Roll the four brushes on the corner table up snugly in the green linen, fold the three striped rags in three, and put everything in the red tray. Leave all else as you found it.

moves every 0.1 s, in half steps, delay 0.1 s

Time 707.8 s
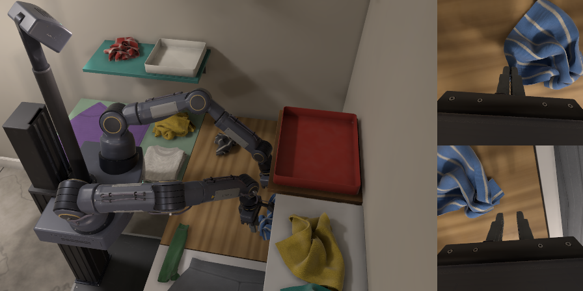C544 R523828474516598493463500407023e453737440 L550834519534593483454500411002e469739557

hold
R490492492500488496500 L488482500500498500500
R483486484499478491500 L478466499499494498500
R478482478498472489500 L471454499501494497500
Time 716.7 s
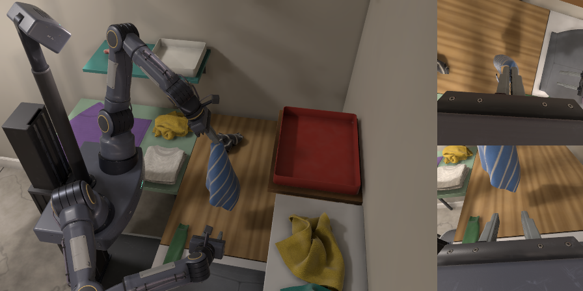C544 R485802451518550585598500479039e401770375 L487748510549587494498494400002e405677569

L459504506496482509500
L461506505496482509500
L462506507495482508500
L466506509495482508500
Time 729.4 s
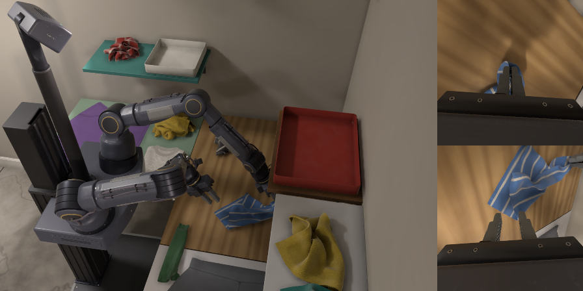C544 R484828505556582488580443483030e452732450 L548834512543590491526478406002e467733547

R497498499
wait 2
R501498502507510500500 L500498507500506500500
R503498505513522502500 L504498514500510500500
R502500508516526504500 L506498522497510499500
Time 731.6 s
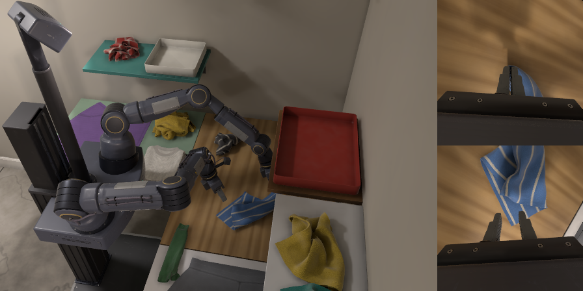C544 R493830512536593490535476409030e455744448 L552836528536590475500473404002e468743570

R519508507514528503497 L500500507498508501500
R518508506515530505500 L500500507498508501500
R516508504513530506500e503528501 L499502505500508500500
R515506505512530504500 L499500505500506500500
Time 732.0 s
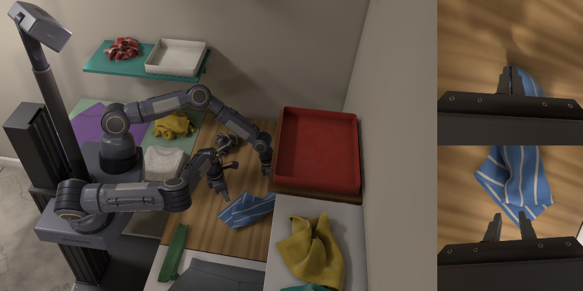C544 R497832514531595492514487402030e456748450 L553836530534590472495472404002e468746572

R515506505514530503500 L499498505498506501500
R512506504514530503500 L499498505498508501500
R510504501512528504500 L499500503500508500500
R505502501508516502500
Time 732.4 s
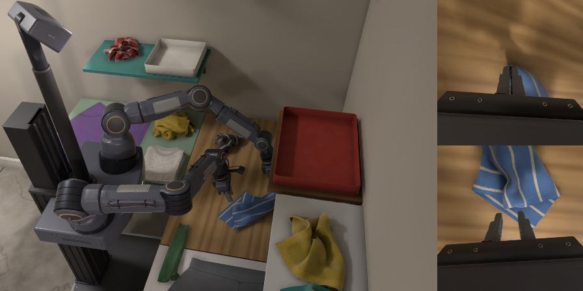C544 R500834515526596494492496400027e456752450 L553836531532590470490472405002e468748574

L497498499
R497498499500500500500
R497498499500500500500
hold
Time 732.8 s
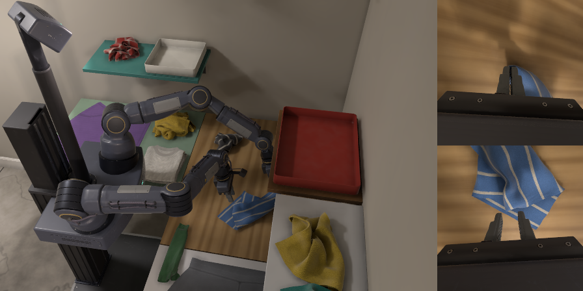C544 R501834515524597496485499401027e456753450 L553836532532590470488472405002e468749574

hold
L498498497
L497496495
hold
hold
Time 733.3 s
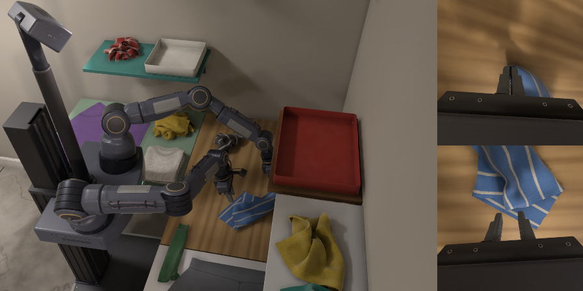C544 R501834516524597496485500401027e456753450 L553836531532590470488472405002e468749574

hold
hold
hold
R503504498500500504503
R506512499502498511504
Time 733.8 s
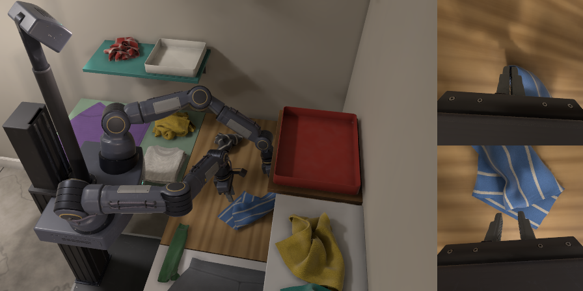C544 R501834516524597496485500401027e456753450 L553836531532590470488472405002e468749574

R511520498503498512500
R511522498502498511506
R511522498502498511500
R511520498502498511500
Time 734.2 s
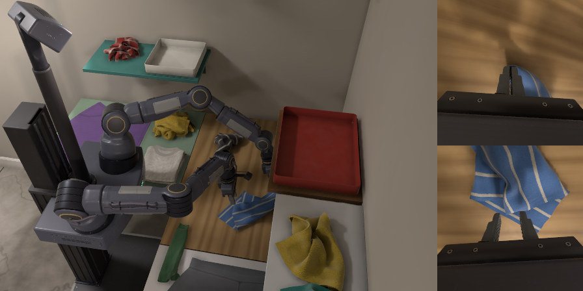C544 R504838515516599497486500401033e456757452 L553836531532590470488472405002e468749574

R508518498502498511500
R504518500502498511500
R503516498501498506500
R499514498501498502503
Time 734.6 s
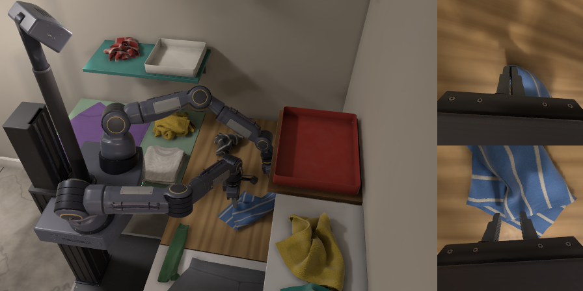C544 R506843515508600499488500401033e456762456 L553836531532590470488472405002e468749574

R501512497500500500500
R499512498
R499512498
R498510497500500500503
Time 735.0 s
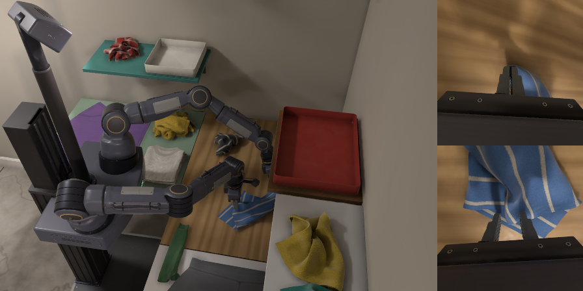C544 R506846515507600499488500401033e456764457 L553836531532590470488472405002e468749574

R498508497
R499506498
R499504498
Re498512497
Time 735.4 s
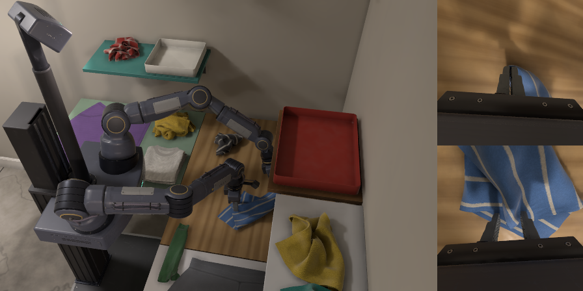C544 R506848515506600499488499401036e456765458 L553836531532590470488472405002e468749574

hold
hold
R499500498502500499497
hold
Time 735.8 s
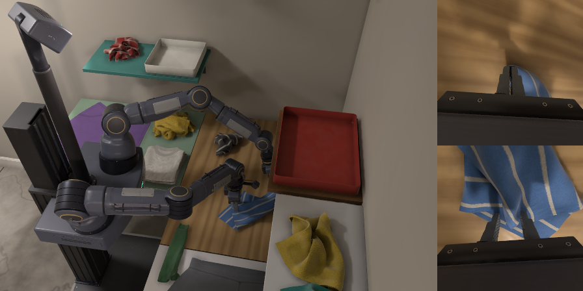C544 R506848515506600499488499401036e456766457 L553836531532590470488472405002e468749574

hold
hold
hold
R497500499
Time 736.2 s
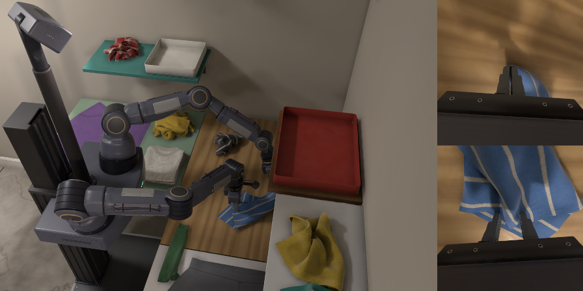C544 R506848515507600499488500401033e456767457 L553836531532590470488472405002e468749574

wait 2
R497498499500500500496
hold
R498498501500500500496
hold
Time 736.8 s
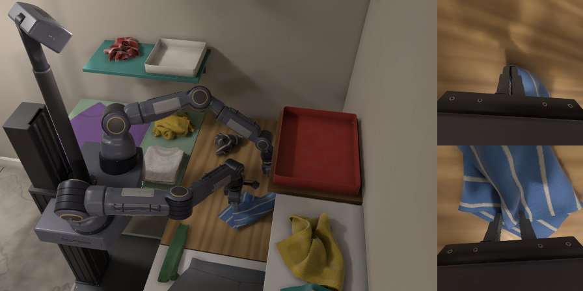C544 R506848515507600499488500401029e456766457 L553836531532590470488472405002e468749574

R497498499500500500497
hold
hold
R499498498502500499497
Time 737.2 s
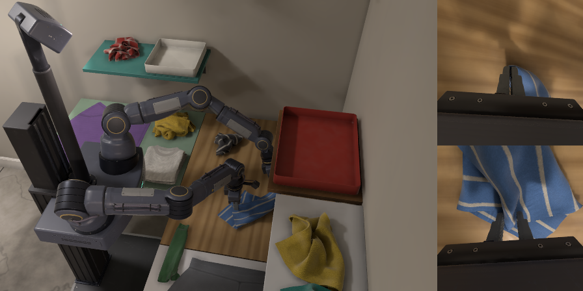C544 R506848515506600499488499401022e456766457 L553836531532590470488472405002e468749574

hold
hold
R497498499
R497498499499500498496
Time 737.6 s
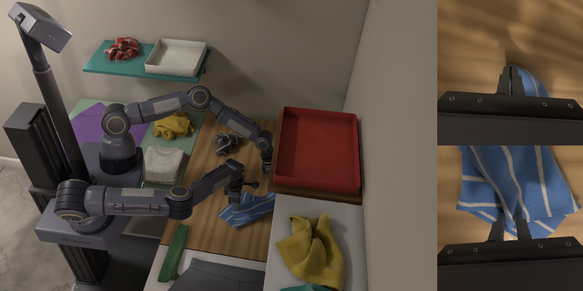C544 R506848515507600499488500401019e456766457 L553836531532590470488472405002e468749574

hold
R499498498500500500497
hold
hold
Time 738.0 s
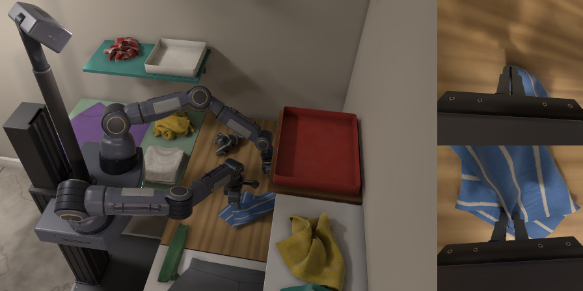C544 R506848515507600499488500401012e456766457 L553836531532590470488472405002e468749574

hold
R497498499500500500497
hold
hold
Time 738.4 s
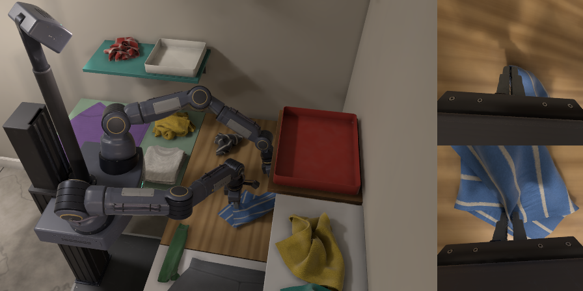C544 R506848515507600499488500401009e456766457 L553836531532590470488472405002e468749574

hold
R496498498500500500497
hold
R499500498500500500504
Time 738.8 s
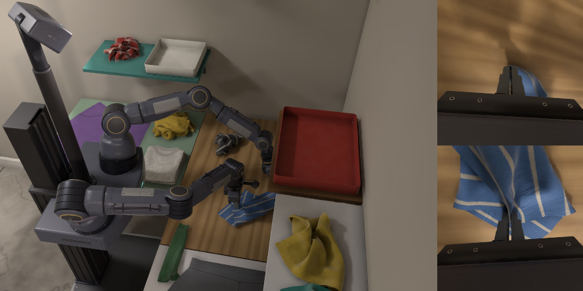C544 R506848515507600499488500401004e456766457 L553836531532590470488472405002e468749574

hold
R497500499500500500497
hold
R497500499502500499497
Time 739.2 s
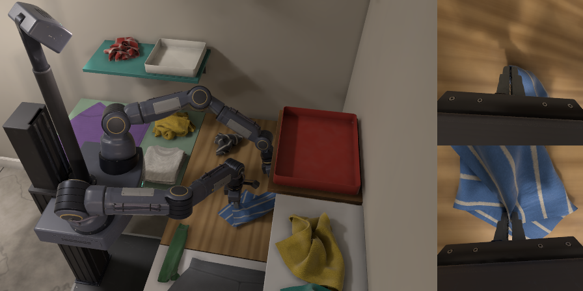C544 R506848515507600499488499401006e456766457 L553836531532590470488472405002e468749574

hold
R498498497500500500500
hold
R497498499500500500506
hold
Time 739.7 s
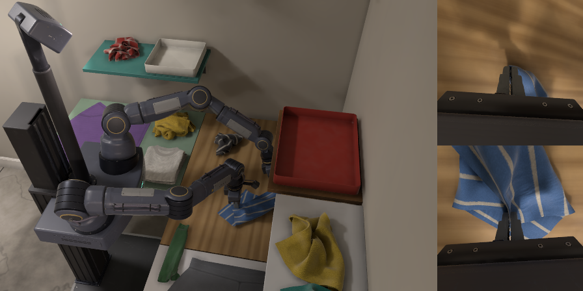C544 R506848515507600499488500401003e456766457 L553836531532590470488472405002e468749574

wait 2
R498492497
R497484495
R497478495
R498478497
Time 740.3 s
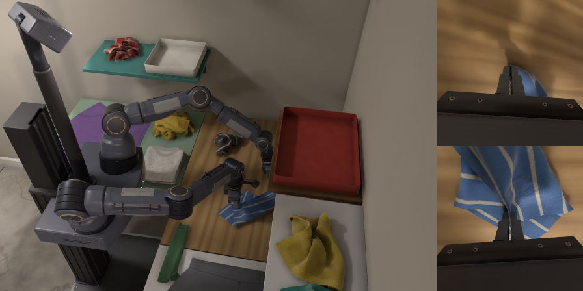C544 R506846515507600499488500401003e456765456 L553836531532590470488472405002e468749574

R498478497
R497478495
R497478495
R498480497
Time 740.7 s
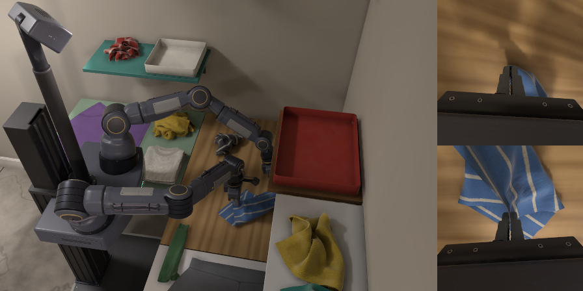C544 R506842514507600499488500401003e456762455 L553836531532590470488472405002e468749574

R498488497
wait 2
R497498499
R496496498500498500500 L496496498
R492486491499488498500 L489486497503500498500
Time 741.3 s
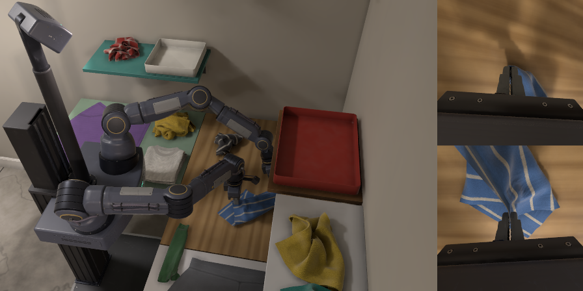C544 R506840514507600499488500401003e456761454 L553836531532590470488472405002e468749574

R489474481496478498500 L481476495506502499500
R483466473496472498500 L473466493509502499500e493460504
R482462471496472498500e497478460 L471462494509502499500e492456502
R481460469496472498500e496476458 L469460495509502499500
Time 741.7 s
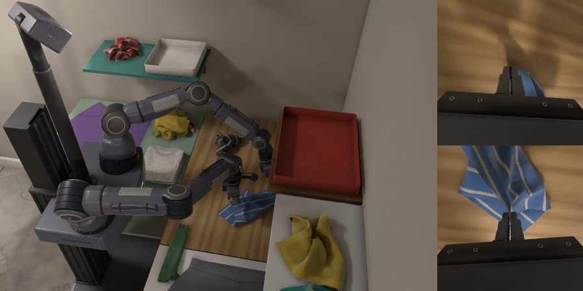C544 R504836511508600498501498400003e456756449 L550832530532591473487476404002e467742575

R480460468496472498500e495472461 L465460493509504499500
R481456465495472496500e492470456 L464456491509502499500
R479454466495472496500 L463456492509502499500
R480454468496472498500 L464456494510502497500
